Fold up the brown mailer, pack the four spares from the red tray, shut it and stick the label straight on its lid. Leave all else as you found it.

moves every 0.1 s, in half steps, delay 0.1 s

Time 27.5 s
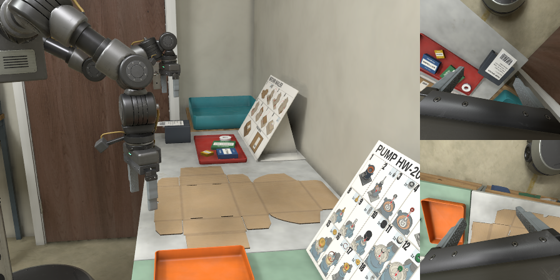C517 R458608479500600500451500587110e410498482 L454585689500600500451500587110e381555684

hold
L501500501
L507500504504504496500
L517498506508510489500
L528498508515518482500
L541494510521526473500
L551490505527534467500
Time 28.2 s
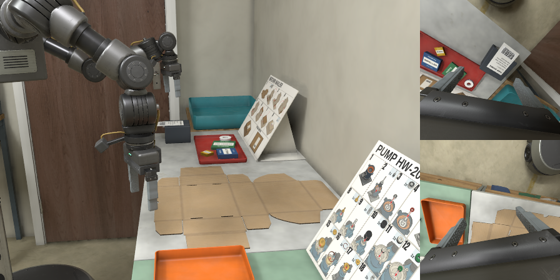C517 R458609479500600500451500587110e410499482 L458584690507600506457498590110e381555685

L561482495531544463500
L566478478532554459500
L568474454534562455500
L560472422535572453500e478528520
L546474388535584453500e476528524
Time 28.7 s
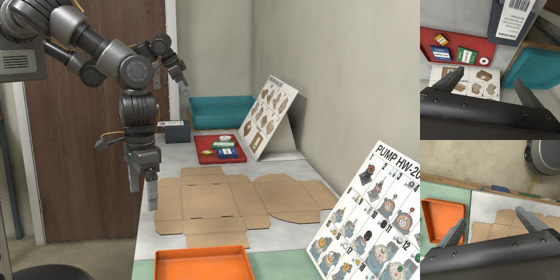C517 R458609479500600500451500587110e410499482 L474580686547586520495480598110e377561688

R499498501 L523482357538596456500e478524528
L500486343548608463500e488504541
L481482357555608470500e509468559
L468472387559598474500e526434573
L456476423562588480500e533408578
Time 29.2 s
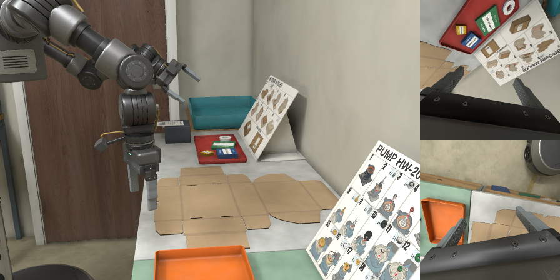C517 R457608479500600500451500587110e410498482 L479574651580559490554437557110e374562698

L442498457562580491500e530396575
L428528493562574502500e523390571
L418552535561564512500e515388568
L411564573561554521500e508386564
L412564607560544528500e502390552
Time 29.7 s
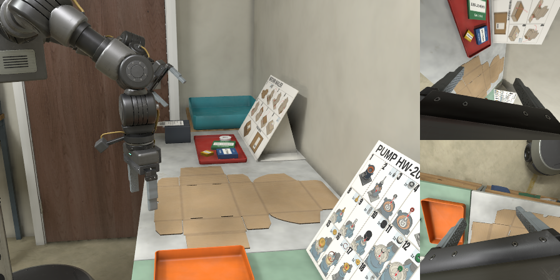C517 R458608479500600500451500587110e410498482 L462577643568567470561426472110e381536717

L412556629555534532500e495400545
L413542642551524534500e490408538
L418528646545516534500e488410535
L426514638537508531500e487420527
L433504622531504528500e487432518
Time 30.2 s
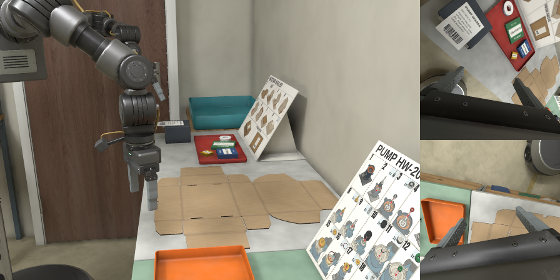C517 R458608479500600500451500587110e410499482 L440591675540591492560467427110e379511729

L443498601526500522500e487452516
L457494578520498517500e490464510
L472494551513498513500e496474501
L487496524
hold
